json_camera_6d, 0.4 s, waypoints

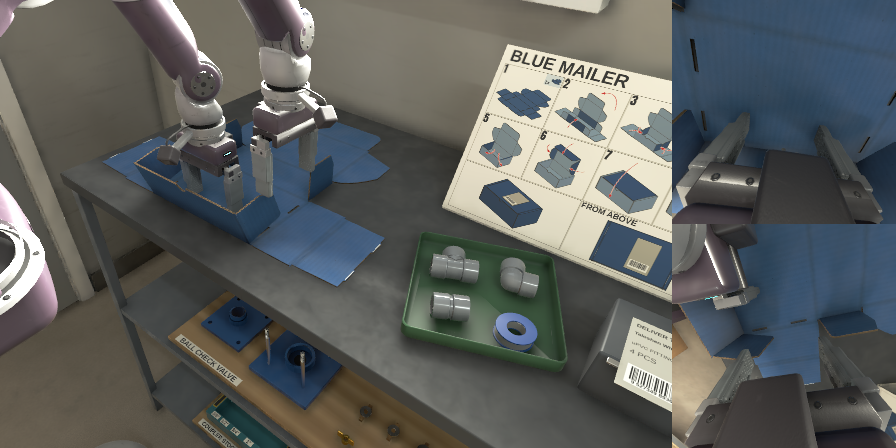R -81 -81 761, -6 80 60, 59 -45 67, 94. L -219 -48 841, -4 78 62, 81 38 -44, 93. Base. Camera 505, 4 -79 -62
{"right": {"position": [-0.081, -0.081, 0.761], "rotation": [-0.803, -0.391, 0.450, 0.593, -0.454, 0.665], "gripper": 0.094}, "left": {"position": [-0.219, -0.048, 0.841], "rotation": [0.581, -0.488, 0.652, 0.813, 0.385, -0.437], "gripper": 0.093}, "base": [0.000, 0.000, 0.000]}

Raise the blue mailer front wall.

{"right": {"position": [-0.073, -0.071, 0.782], "rotation": [-0.804, -0.390, 0.449, 0.594, -0.475, 0.650], "gripper": 0.094}, "left": {"position": [-0.221, -0.039, 0.847], "rotation": [0.583, -0.482, 0.654, 0.811, 0.395, -0.432], "gripper": 0.094}, "base": [0.000, 0.000, 0.000]}
